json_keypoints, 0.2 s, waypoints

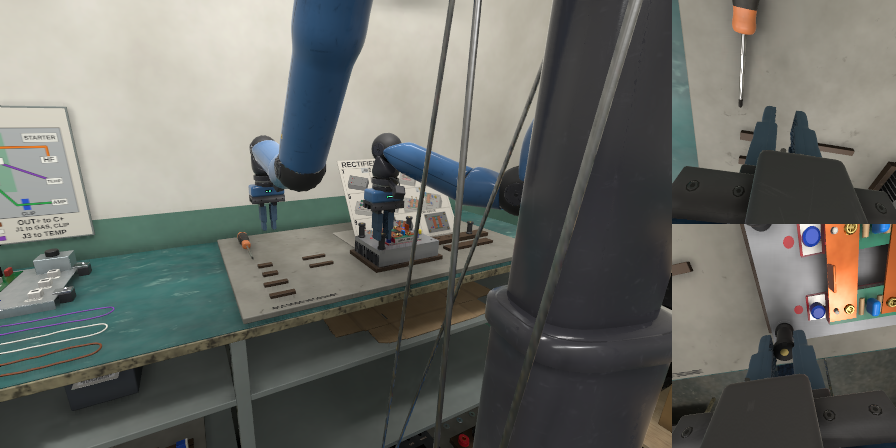R 417 49 113, 1 1 -100, 26 -97 -1, 20. L 582 350 106, 0 0 -100, 26 -96 0, 18. Base. Camera -380 306 386, 95 -16 -28, -17 -99 -1
{"right": {"points": [415.7, 47.4, 232.5, 412.2, 68.7, 112.7, 422.6, 29.7, 112.3]}, "left": {"points": [582.7, 349.9, 226.2, 587.3, 331.8, 106.1, 577.3, 368.4, 106.2]}, "base": [0.0, 0.0, 0.000]}

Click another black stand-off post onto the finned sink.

{"right": {"points": [414.5, 47.4, 232.2, 409.1, 75.9, 112.5, 423.3, 22.3, 111.9]}, "left": {"points": [582.5, 349.8, 226.3, 587.1, 331.8, 106.3, 577.1, 368.4, 106.4]}, "base": [0.1, 0.0, 0.000]}
